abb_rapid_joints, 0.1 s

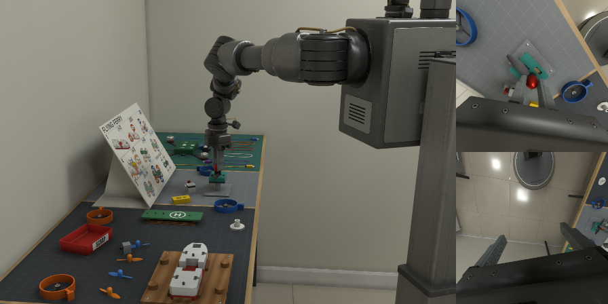R joints 151 17 -116 125 -50 44 -159, 369 -115 475, 0 0 -100, 0 100 0, 110. L joints 88 22 -128 52 -57 21 -131, 647 349 94, 0 0 -100, -98 -21 0, 24. Torso joints 876. Camera -937 757 619, 92 -26 -28, -27 -96 0
T_ROB_R: MoveAbsJ [150.6,17.0,-116.1,125.2,-49.7,43.5,-159.4], vmax, fine, tool0;
T_ROB_R: g_MoveTo 110.0;
T_ROB_L: MoveAbsJ [88.3,22.2,-128.1,51.7,-57.0,21.5,-131.2], vmax, fine, tool0;
T_ROB_L: g_MoveTo 23.8;
Set_torso [876.1];

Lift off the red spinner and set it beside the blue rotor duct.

T_ROB_L: MoveAbsJ [87.0,22.5,-124.1,50.0,-60.0,19.5,-119.6], vmax, fine, tool0;
T_ROB_L: g_MoveTo 11.8;
